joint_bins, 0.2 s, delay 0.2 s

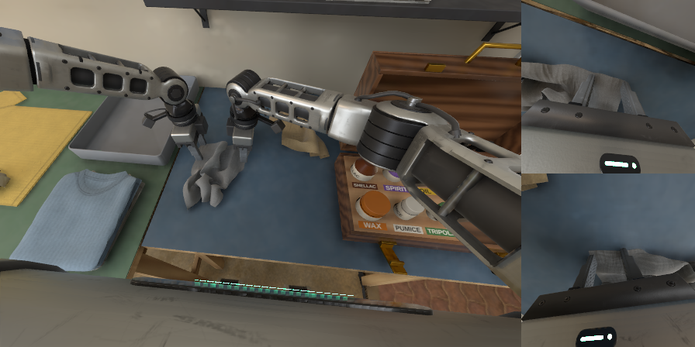R joints 68 -7 -87 53 -109 78 150, 476 85 14, 0 7 -100, -100 -2 0, 44. L joints 92 39 -125 87 97 -54 -41, 473 218 14, 0 -7 -100, 100 6 0, 47. Torso joints 426. Base. Head 5 58. Camera 109 6 485, 53 5 -85, 9 -100 0

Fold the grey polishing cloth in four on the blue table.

128 128 128 127 128 128 128 94 127 128 128 127 128 128 127 95 128 128 128 128 128 128
